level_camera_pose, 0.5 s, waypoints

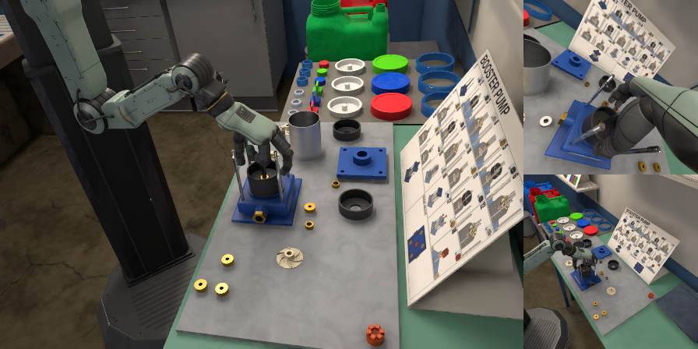R -76 614 835, 0 100 0, 92 0 -38, 93, tips 19 0 149, 31 112 150, 8 112 150, -13 49 78. Base. Camera 1548, -8 61 79, 99 13 0
R481654459500600500592500462093t500500500i500500500m500500500r500500500 B500500500

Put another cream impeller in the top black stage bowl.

R481625459500600500592500462093t500501500m500501500
